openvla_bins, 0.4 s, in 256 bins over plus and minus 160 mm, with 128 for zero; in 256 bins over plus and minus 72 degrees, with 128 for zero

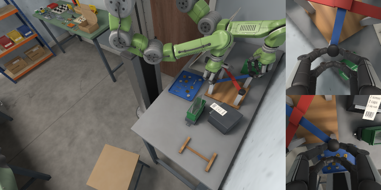R 389 -93 857, 17 60 78, -69 64 -33, 24, tips 18 -19 145, 18 20 145, -18 5 139, -18 -4 139. L 625 -129 831, 18 59 79, -27 -74 62, 24, tips 18 19 145, 18 -21 145, -18 -5 139, -18 5 139. Base. Camera 817, -18 -60 -78

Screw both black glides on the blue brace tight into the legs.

139 124 128 143 180 196 18 128 121 136 128 135 139 128 136 140 128 120 140 125 137 122 143 179 196 19 128 139 137 128 114 142 128 114 140 128 142 140 128 128 128
